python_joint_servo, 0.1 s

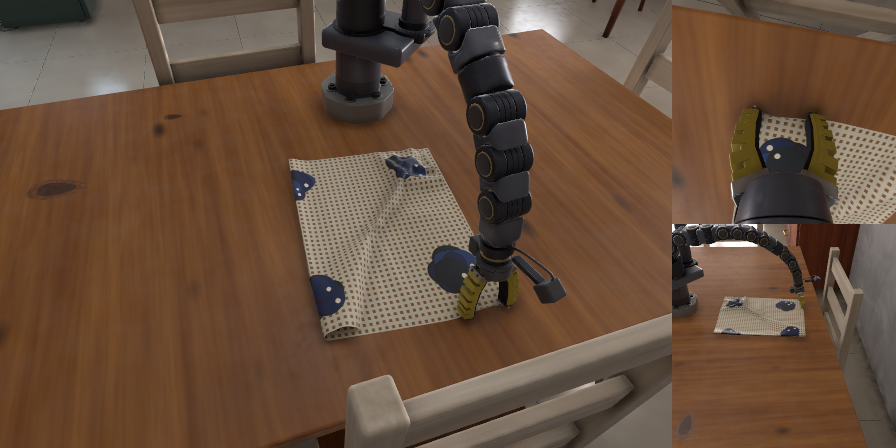R joints -37 27 -8 11 3 14 0, 391 433 18, 14 17 -98, 77 -64 -1, 48. Camera 816 422 576, -59 -34 -74, -51 86 0
arm.servo_j([-0.652, 0.472, -0.132, 0.194, 0.057, 0.241, 0.008])
arm.gripper.move(0.048)

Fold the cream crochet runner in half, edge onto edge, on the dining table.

arm.servo_j([-0.655, 0.473, -0.134, 0.193, 0.057, 0.242, 0.012])
arm.gripper.move(0.046)
